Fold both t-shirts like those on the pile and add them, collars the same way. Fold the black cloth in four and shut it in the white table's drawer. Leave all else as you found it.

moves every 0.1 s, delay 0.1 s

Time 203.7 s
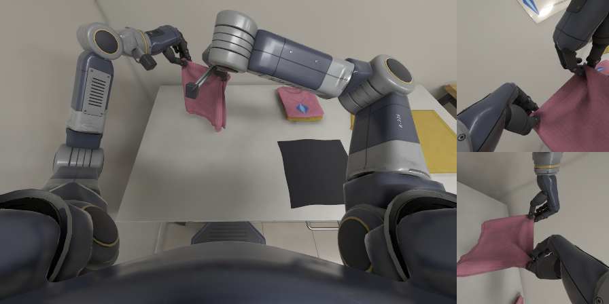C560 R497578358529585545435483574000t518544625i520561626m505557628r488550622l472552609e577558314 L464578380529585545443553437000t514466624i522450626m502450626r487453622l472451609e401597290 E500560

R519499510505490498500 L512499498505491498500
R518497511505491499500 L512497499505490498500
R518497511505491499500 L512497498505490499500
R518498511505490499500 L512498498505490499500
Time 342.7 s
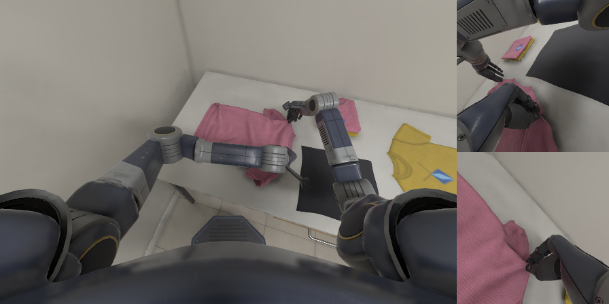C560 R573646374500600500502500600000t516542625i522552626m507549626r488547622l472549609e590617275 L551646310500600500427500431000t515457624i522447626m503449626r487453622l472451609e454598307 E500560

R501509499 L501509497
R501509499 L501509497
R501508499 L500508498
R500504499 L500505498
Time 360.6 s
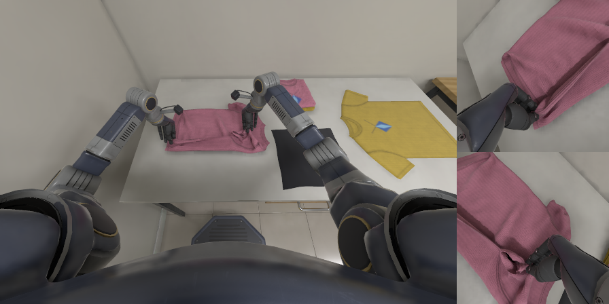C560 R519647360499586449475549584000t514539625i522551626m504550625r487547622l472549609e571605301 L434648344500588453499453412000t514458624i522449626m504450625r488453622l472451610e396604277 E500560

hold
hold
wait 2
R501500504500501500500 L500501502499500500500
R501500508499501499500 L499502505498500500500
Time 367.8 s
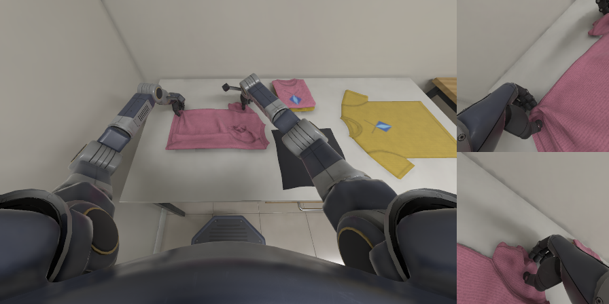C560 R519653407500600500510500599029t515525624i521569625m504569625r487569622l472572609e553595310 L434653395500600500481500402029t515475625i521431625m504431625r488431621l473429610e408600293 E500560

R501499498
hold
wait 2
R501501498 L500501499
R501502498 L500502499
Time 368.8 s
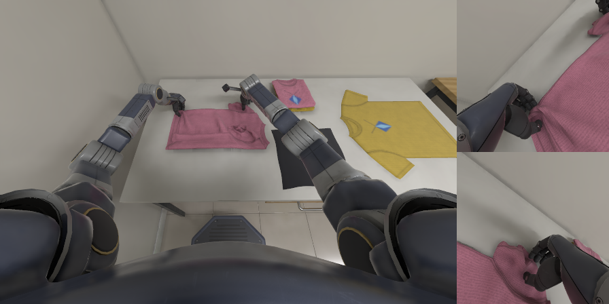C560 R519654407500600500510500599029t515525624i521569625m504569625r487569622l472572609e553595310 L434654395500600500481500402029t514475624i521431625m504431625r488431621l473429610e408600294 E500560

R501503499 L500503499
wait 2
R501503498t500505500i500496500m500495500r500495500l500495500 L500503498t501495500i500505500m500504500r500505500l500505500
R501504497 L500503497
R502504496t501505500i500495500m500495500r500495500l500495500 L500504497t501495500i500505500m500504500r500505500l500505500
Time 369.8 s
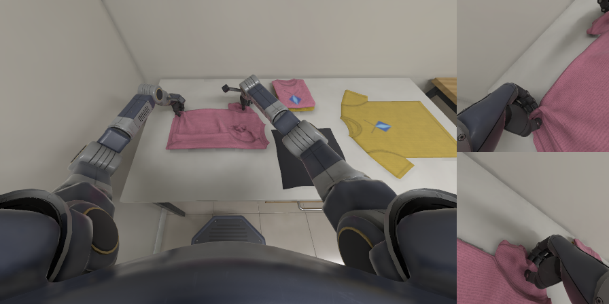C560 R518654406500600500510500599016t515530624i521562625m504561625r487561622l472564609e553596310 L434654394500600500481500402017t515470625i521439625m504438625r488439622l472438610e408600294 E500560

R501504496i500495500m500495500r500495500l500495500 L499504496t501494500i500505500m500504500r500505500l500506500
R502504496t501505500i500495500m500495500r500495500l500495500 Lt501494500i500506500m500505500r500505500l500506499
R502504496t501505500i500494500m500495500r500494500l500495500 L500504496t500493499i500506500m500505500r500505500l500506499
Rt501505500i500494500m500494500r500494500l500495500 L500503497t500493499i500506499m500505500r500505500l500506500
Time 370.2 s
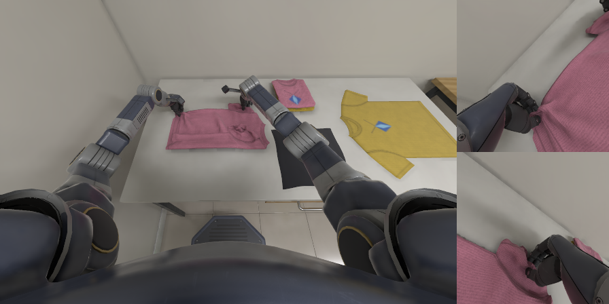C560 R518654405500600500510500599006t514535624i521556626m504555626r487555622l472557609e555597310 L434654393500600500481500402007t515465625i521444626m504443625r488445622l472445610e407601293 E500560

Rt500505500i500494499m500494500r500494500l500494500 Lt500493499i500507498m500505500r500505500
Rt500507499i500493498m500494499r500495500l500495500 Lt501493499m500505500r500505500
Rt502515495i499490496m500495497 L500504499t500497499m500506499
Rt503529488i498483493m501492495 Lt500495499i499502500m500504499
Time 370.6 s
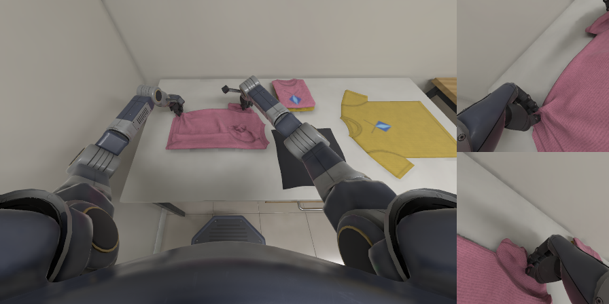C560 R518653405500600500510500599000t515536625i522552626m504550626r487548622l472550610e555598309 L434654393500600500481500402000t515463625i522448626m504447626r488451622l472451610e407601292 E500560

Rt505538481i497478490m501489494 L500504498t502482494i499508497m500505497
Rt505537481i498477489 Lt503469487i498515493m501507495
R502504498 Lt505460480i498521490m501510494
Rt505537481
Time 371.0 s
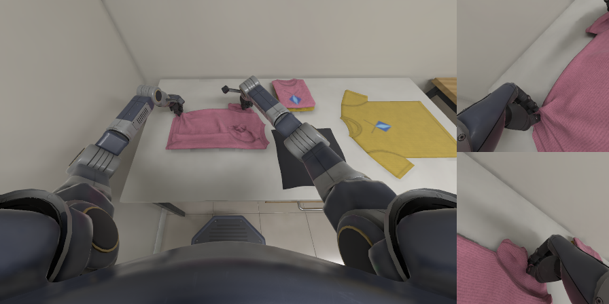C560 R518653404500600500510500599000t514539625i521552626m502548625r487547622l472549609e555598309 L434654393500600500481500402000t515462625i521448626m504448626r488453622l472451610e406601292 E500560

Ri497477489
hold
Rt505537481m503490495
R501499497501500499500 L500501498501500500500
R501490493504499499500 L500496496504500500500
R501481489507497499500 L500491494507500500500
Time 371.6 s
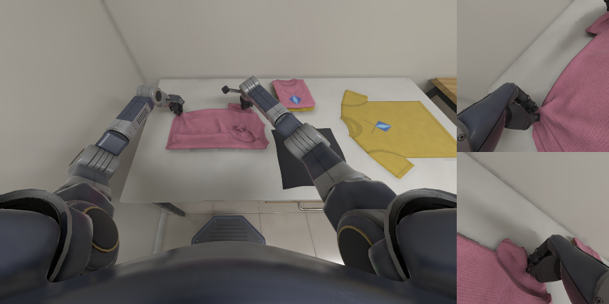C560 R519653404501600501510499599000t515539625i522552626m502547626r487547622l472549609e556598309 L434654392500600501481501402000t514461625i520447626m504448626r488453622l472451610e406602291 E500560

R501476486508497499500 L500486492509500500500
R501477484508497499500 L500486491509500500500
R501479483508497499500 L500488490508500500500
R501481482508498499500 L500489491507500500500
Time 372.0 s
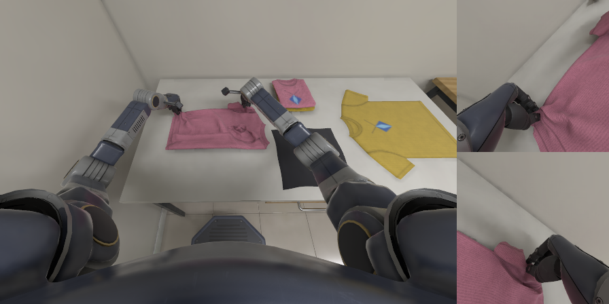C560 R519644399502599512506487599000t515539625i522552626m502547626r487547622l472549609e565604303 L434649390500599513481513403000t514461625i520447626m504448626r488453622l472451610e403606284 E500560

R501483480507498499500 L500490491508500500500
R501485479507497499500e514510486 L500492489508500500500
R501486478508497498500e513511485 L501492488508500500500
R501488477508497498500e511513483 L501493488508500500500
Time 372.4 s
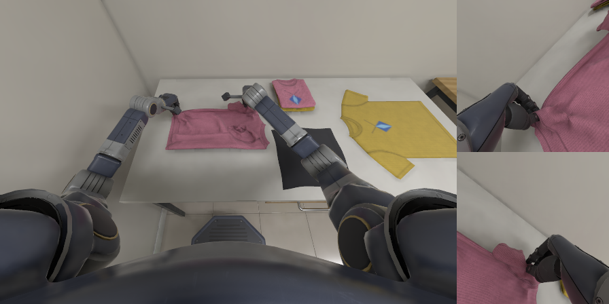C560 R519637391503597524502476597000t515539625i522552626m502547626r487547622l472549609e571610297 L433645386500597525481524405000t515461625i520447626m504448626r488453622l472451610e402611276 E500560

R501492476507497499500e509514481 L500495488508500499500
R501495476507497499500e508515479 L500497488507500499500
R501497476508498499500e506516477 L500499488508500500500e503510481
R501499477508498499500 L500500488508501500500e504511480
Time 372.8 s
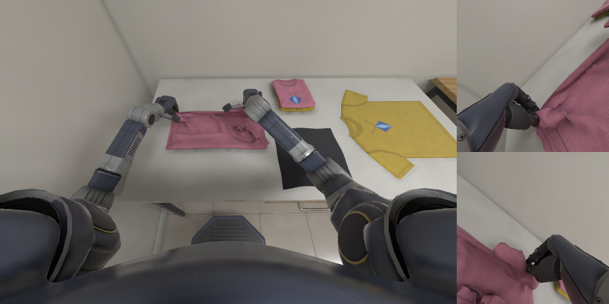C560 R519632380503593538496463593000t515539625i522552626m502547626r487547622l472549609e576618285 L433642381501593537481537409000t515461625i520447626m504448626r488453622l472451610e403618264 E500560

R501502477508497499500 L500501488508501500500e508512480
R501505478508497498500 L500503489508500500500e510512480
R501507479507497498500 L500505490508500500500
R501510480507497499500m503490494 L500506490508500500500
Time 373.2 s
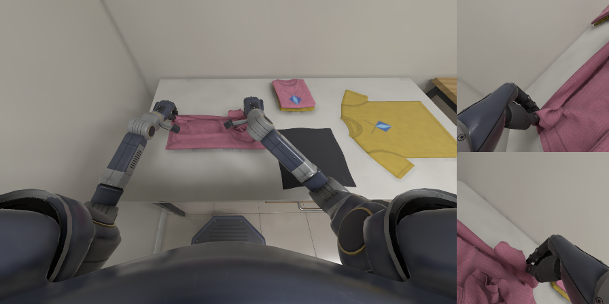C560 R520633372504588548493453588000t515540625i522552626m502547626r487547622l472549609e577624275 L433643378501588547481546414000t515460625i520446626m504448626r488453622l472451610e406622257 E500560

R501512481508497499500 L500507490508500500500
R501514483508498499500 L500508491508500500500
R501516485508498499500 L500509493508500499500
R501518487508497499500e484509461 L500510494507500499500
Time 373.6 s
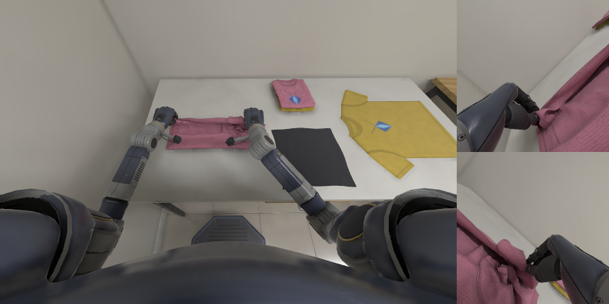C560 R520638365503582558488443581000t515540625i522552626m504548626r487547622l472549609e573632257 L433646374501582558481557420000t515460625i520446626m504448626r488453622l472451610e410627248 E500560

R501518489508497499500e493504471 L501511494507500500500
R501515492506498499500e498501482 L501508495506500500500
L500504498503500500500
hold
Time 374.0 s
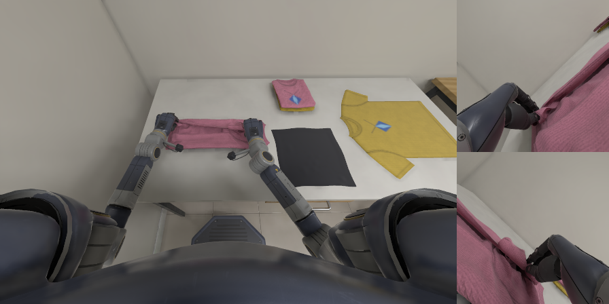C560 R520645361502575567484434574000t515540625i522552626m504548626r487547622l472549609e569634244 L433650373501575566481565426000t515460625i520446626m504448626r488453622l472451610e412628244 E500560

hold
R501500499
L501499498
hold
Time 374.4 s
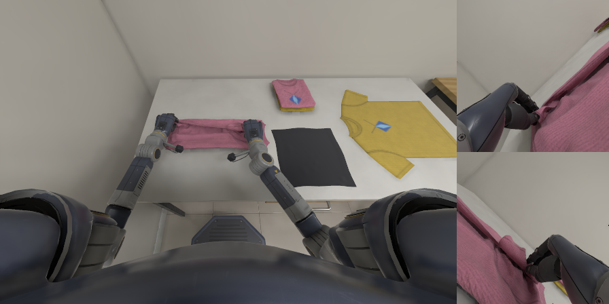C560 R520645361502574567484434574000t515540625i522552626m504548626r487547622l472549609e569634243 L433650373501575567481566427000t515460625i520446626m504448626r488453622l472451610e412628243 E500560

Rr500501500 Lt505463481
R501498499498500500500t503525488i497486493m501497496r500506500l499505501 L500497500499500500500t503474488i499514494m500505497r499495501l499495500
R501496500496500500500t500503497i499503499m500511500r499517502l498515501 L500495499497500500500t501497497i500498499m500493499r499487501l498486501
R501495500496500500500t500486500i500514500m500522502r500517500l500520500 L501494499496500500500t500513500i501488500m500486500r499479500l500480500
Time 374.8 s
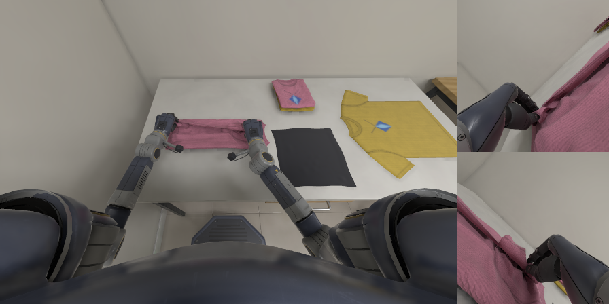C560 R520645361502576565484436575000t515541624i520554627m504550626r487550622l472552610e569634244 L433650373501576565481565426000t514460625i520446626m504447626r487450622l472449609e412628244 E500560

R500495499496499500500t500482500i501515499m500518500r501512499 L501494499496500500500t501517500i501485499m500485500r500484499
R501495499496499500500t500483501i500513499m500511499r501507498l501507499 L501495499495500500500t500517500i501486499m500489500r501490499l501493499
R501495499495500501500t500493500i500505499r500506500l501504499e502499508 L500495499495499500500t500507500i500494499m500496500l501496499
R500496495492500501500t500499501m500500499r500504500e505498511 L501496494492500501500t500501500i500499500
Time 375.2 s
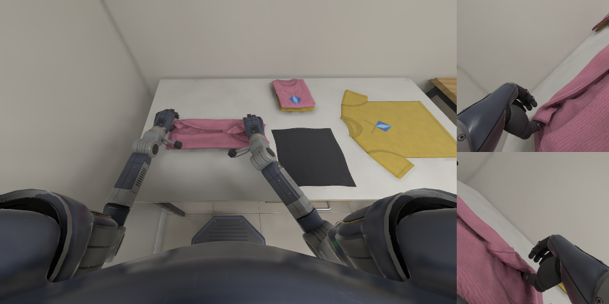C560 R520643361501581559484442580031t515523624i521570625m504569625r488567621l472569609e569634247 L433648372501581559482558421031t515476624i521430625m504431625r487431621l472431609e412628245 E500560

R499498490489499500500t500501500 L500497490489500501500
R500498488488499500500 L500498488488500500500
R500499487487499500500 L500499488488500500500
R500499487487499500500 L501499488487500501500
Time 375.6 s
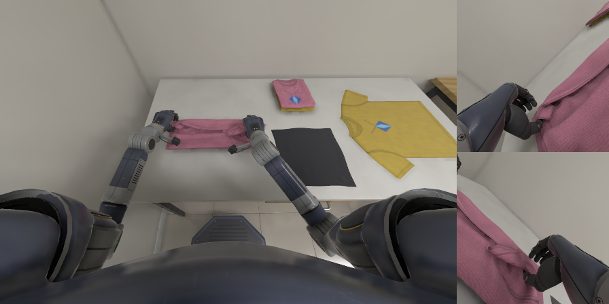C560 R520643356500589546483455588030t515524624i521569625m504569625r488569621l472571609e573632252 L433647368501589546481545413029t515476624i521431625m504431625r488431621l472429609e410627247 E500560

R500499488487499500500 L500499489487500501500
R500499488487499500500 L500498489487500500500
R499499488487499500500 L500499489487500500500
R499499488487499499500 L501499488487500500500
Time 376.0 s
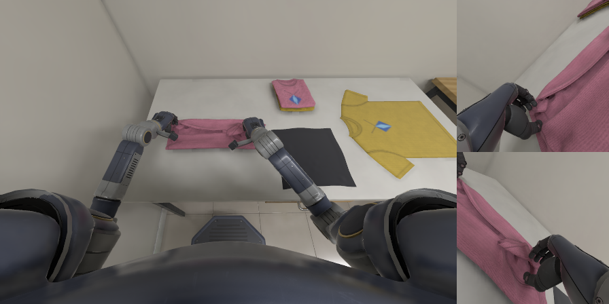C560 R519643351500596527482473595030t515524624i521569625m504569625r488569621l472571609e577630259 L433648362500596528481527406029t515476624i521431625m504431625r488431621l472429609e406624250 E500560

R500498488488499499500 L500498488488500500500
R502493490491499500500 L500493488490500500500
R503488491493498500500 L501487487493500500500
R503486491493498500500 L502485487494500501500e489490507
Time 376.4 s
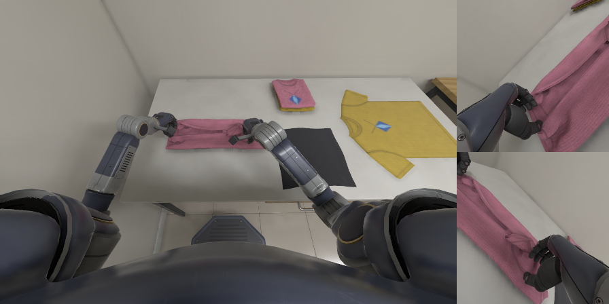C560 R520641345500599512480489597030t515524624i521569625m504569625r488569621l472571609e579627267 L433646357500599511481511402029t515476624i521431625m504431625r488431621l472429609e402620255 E500560

R503486492494498500500 L501484487494500500500
R503486492494498500500 L501484487494500500500
R505487493494498500500 L503484486494500500500
R515486498497497500500e512491506 L512483479
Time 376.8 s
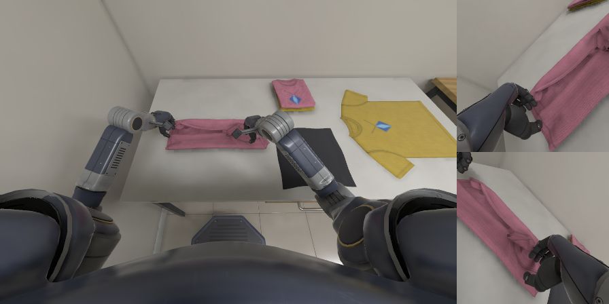C560 R521635342500600502476498597030t515524624i521569625m504569625r488569621l472571609e581624273 L434639351500600503482503402029t515476624i521431625m504431625r488431621l472429609e398616257 E500560

R526485503499496500500 L521480472
R532484505500496500500 L526478469
R532484506500496500500 L527479468
R531485507500496500500 L527480468e500498506
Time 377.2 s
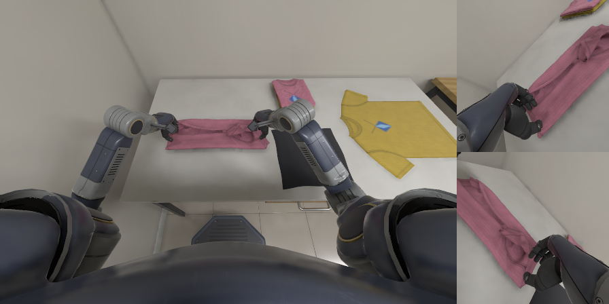C560 R532629343500600500471500596030t515524624i521569625m504569625r488569621l472571609e587620273 L443630339500600501482501402029t515476624i521431625m504431625r488431621l472429609e397616257 E500560

R528486506500497500500 L524481471
R517491503 L514488482
hold
R500499499500500500500
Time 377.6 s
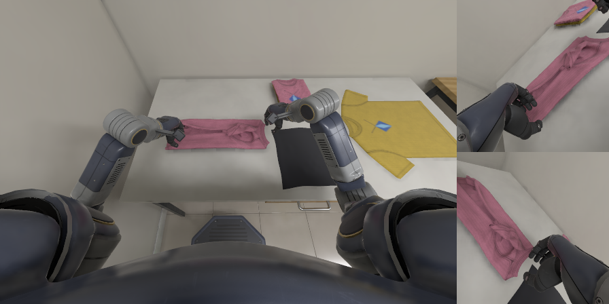C560 R541624346500600500467500595030t515524624i521569625m504569625r488569621l472571609e591617273 L451624330500600501482501402029t515476624i521431625m504431625r488431621l472429609e397616259 E500560

L500500500
R500500499
B499495508
L500499499 B498485522
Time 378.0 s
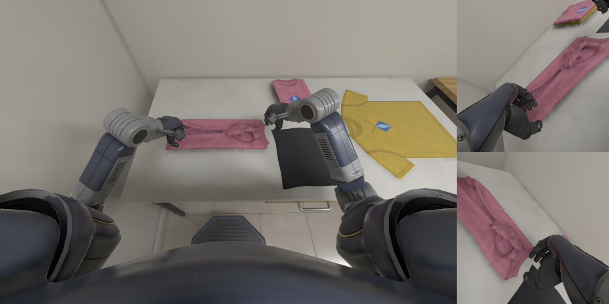C560 R541624346500600500467500595030t515524624i521569625m504569625r488569621l472571609e592617272 L451624330500600501481501402029t515476624i521431625m504431625r488431621l472429609e398616259 E500560

B497475537
B497466549
B497459559
B496455566
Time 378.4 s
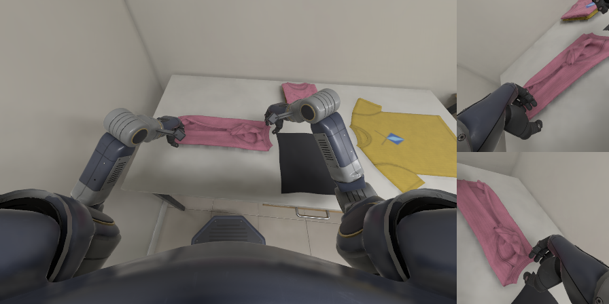C560 R542624346500600500467500595030t515524624i521569625m504569625r488569621l472571609e591618271 L451624330500600501481501402029t515476624i521431625m504431625r488431621l472429609e397616262 E500560

B496453570
B497452571
B497455567
B497460560
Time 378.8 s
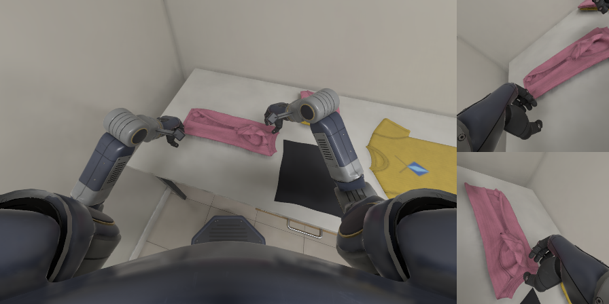C560 R541624346500600500467500595030t515524624i521569625m504569625r488569621l472571609e590617271 L451624330500600501481501402029t515476624i521431625m504431625r488431621l472429609e396616263 E500560

B497466550
B497474538
B498485524
hold
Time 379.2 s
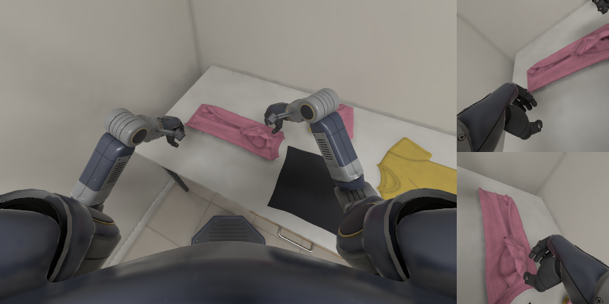C560 R541624346500600500467500595030t515524624i521569625m504569625r488569621l472571609e590617273 L450624330500600501481501402029t515476624i521431625m504431625r488431621l472429609e396616259 E500560

hold
hold
R500499499
hold
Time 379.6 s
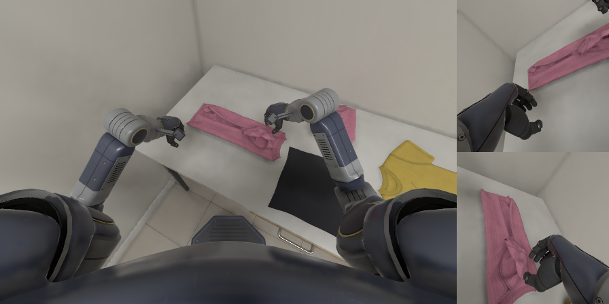C560 R541624346500600500467500595030t515524624i521569625m504569625r488569621l472571609e592617272 L451624330500600500481501402029t515476624i521431625m504431625r488431621l472429609e398616259 E500560

hold
hold
hold
R500500500500499500500 L503500499
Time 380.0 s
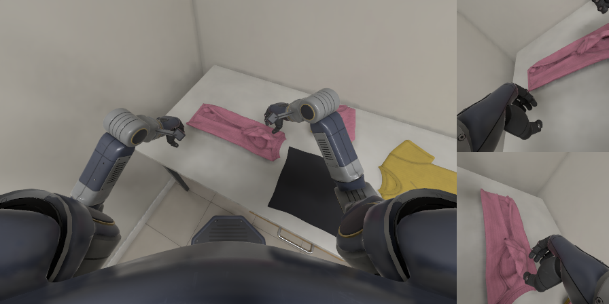C560 R541624346500600500467500595030t515524624i521569625m504569625r488569621l472571609e592617273 L451624330500600501481501402029t515476624i521431625m504431625r488431621l472429609e397616259 E500560

R504502502500496500500 L518502498
R508505504500493500500 L535505497500501500500
R510507504500491500500 L543507497
R510507505500490500500 L544507497e518500530
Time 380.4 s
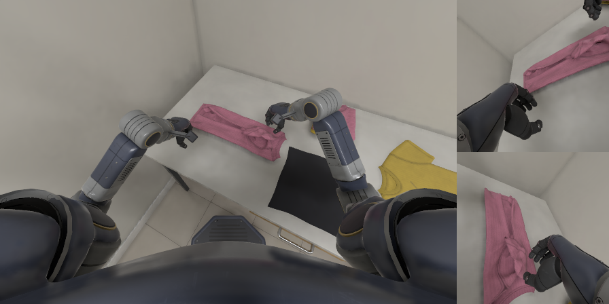C560 R543626347500600500460500592030t515524624i521569625m504569625r488569621l472571609e593617272 L461626329500600500481500402029t515476624i521431625m504431625r488431621l472429609e400616264 E500560

R509506505500490500500 L543506498e519499530
R508505505501491500500 L542506497500501500500e522499529
R509506505501491500500 L543507497e525499528
R510506505500491500500 L542507497e527499526
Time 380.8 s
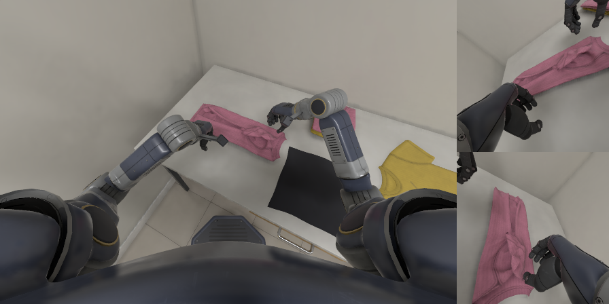C560 R547629350500600500447500585030t515524624i521569625m504569625r488569621l472571609e594617270 L480629328500600500480500402029t515476624i521431625m504431625r488431621l472429609e409616277 E500560

R509506505500490500500 L542506497e529498524
R509506505500490500500 L542506497500501499500e530497523
R509506505500491500500 L542507497e531496521
R508506505500491500500 L542507497501501500500e532495519
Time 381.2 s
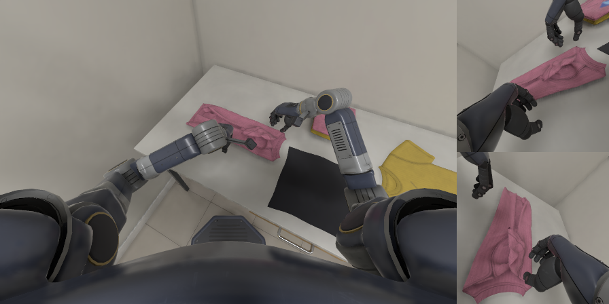C560 R551632352500600500435500576030t515524624i521569625m504569625r488569621l472571609e596615270 L499632328500600500479500402029t515476624i521431625m504431625r488431621l472429609e422615289 E500560

R508506505500491500500 L542506498501501500500e533494516
R508506505500491500500 L542506497e534493514
R508506505500490500500 L542506497500501499500e534493513
R508506505500490500500 L542506497e534493510
